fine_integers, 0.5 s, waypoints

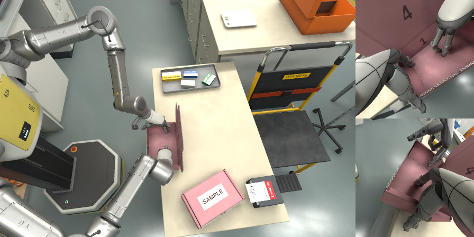R 636 -156 780, 1 -7 -100, 15 99 -6, 104, tips 9 -10 133, 26 110 136, 7 114 133, -11 44 71. L 607 15 814, -22 2 -97, -97 7 22, 104, tips 9 10 133, 26 -112 135, 11 -114 135, -11 -44 71. Base. Camera 671 -430 1728, 6 48 -88, 99 -12 0
63612,-15581,78036,2359,31205,-1019,10370,877,-1011,13271,2565,10996,13560,695,11372,13328,-1088,4400,7146,60708,1518,81399,20322,-21783,-2456,10370,871,1037,13293,2572,-11236,13490,1065,-11362,13524,-1111,-4364,7124,0,0,0

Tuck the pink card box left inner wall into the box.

63213,-16311,76470,2353,31384,-2195,8823,863,-994,13274,2470,11470,13306,872,8916,13827,-1085,4394,7144,60685,3819,80937,22036,-22076,-3664,10370,914,1045,13317,2569,-11236,13504,365,-11080,13620,-1135,-4390,7129,2,-3,2
